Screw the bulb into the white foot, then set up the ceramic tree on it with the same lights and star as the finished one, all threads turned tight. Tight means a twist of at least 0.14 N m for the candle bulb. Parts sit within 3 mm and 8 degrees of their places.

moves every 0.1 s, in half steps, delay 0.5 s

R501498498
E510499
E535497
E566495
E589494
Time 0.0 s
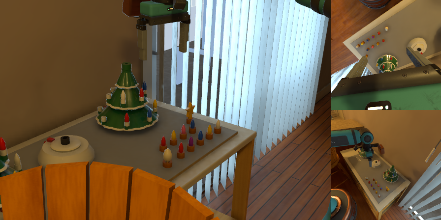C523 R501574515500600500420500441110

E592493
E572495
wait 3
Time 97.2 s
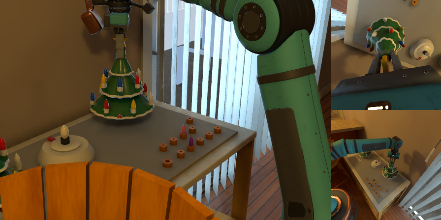C523 R470590565500600500495500400028

R480466463501570502500
R478466461500570500500
R479468463500568500500
R479466464500568500500
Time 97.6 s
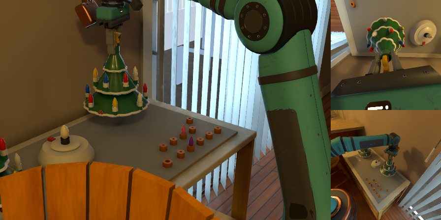C523 R466585559500600500457500410028

R481466462500568500500
R480464461500570500500
R480466463500568500500
R482466463500568500500
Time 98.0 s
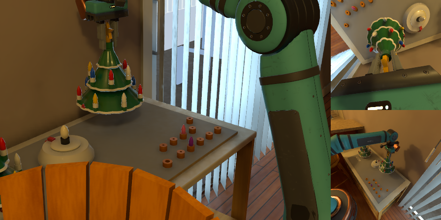C523 R462580553500600500424500435028

R481466462500568500500
R479468462502570500500
R480472463502570500500
R480482465500568500500
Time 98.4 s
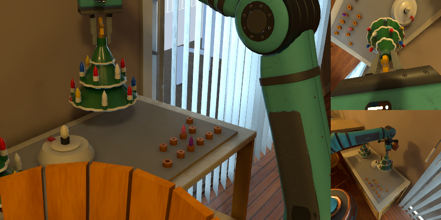C523 R459576548500600500406500465028

R482494464500562500500
R487510474500548500500
R494520483500532500500
R499518492
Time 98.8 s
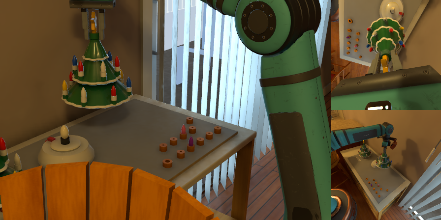C523 R455571541500600500401500511028

hold
hold
hold
hold
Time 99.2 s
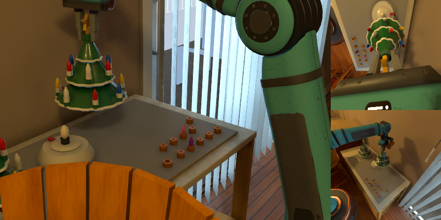C523 R452571536500600501410500544028

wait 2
R504492500
hold
R504492500500502500500
hold
R502494499
hold
R499494494
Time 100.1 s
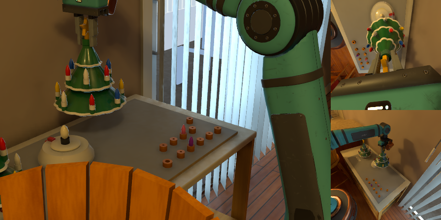C523 R451573535500600500412500547028

R493494483
R481494465
R468494442
R457494426
R450494413
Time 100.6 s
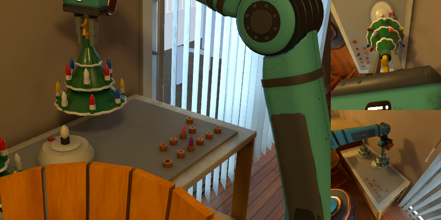C523 R451573535500600500412500548028

R451502415
R454518420
R466538439
R479560461
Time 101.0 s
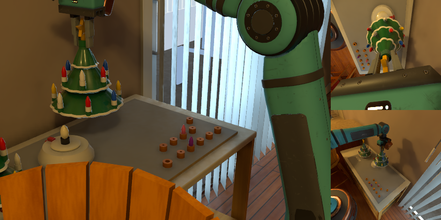C523 R449574531500600500412500548028

R492564481
R500554496
R504536498
R504524498
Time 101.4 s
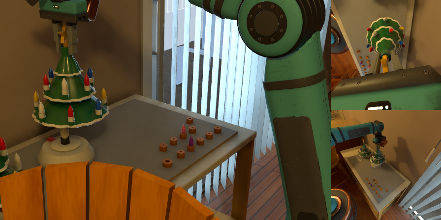C523 R441574518500600500412500548028

R504518498
R502514499
R503510501
R503508501
